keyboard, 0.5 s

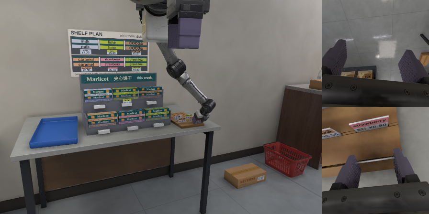R 281 485 1508, -26 77 58, 91 0 41, 60. L 42 -15 464, 0 100 0, -13 0 99, 94. Base. Camera 529, 1 25 97, 100 -3 0

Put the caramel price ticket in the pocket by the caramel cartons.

R> a5 r26 s1 x5
